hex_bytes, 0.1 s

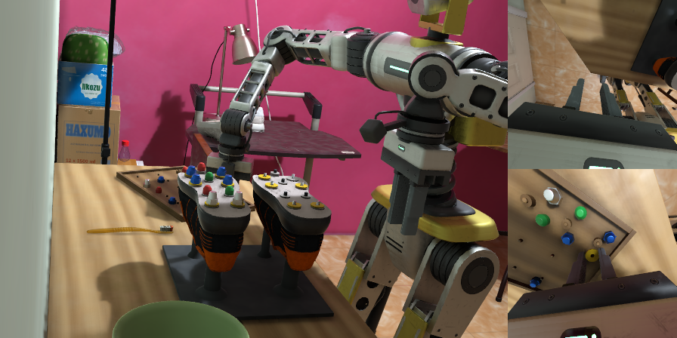R -5 550 1528, 0 100 0, 99 0 -14, 23. L 249 303 849, 0 100 0, -26 0 97, 30. Base. Camera 1350, 3 28 96, 99 -12 0

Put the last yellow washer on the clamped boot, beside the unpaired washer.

8008007E7800800800D12800800800800800800B92800800800
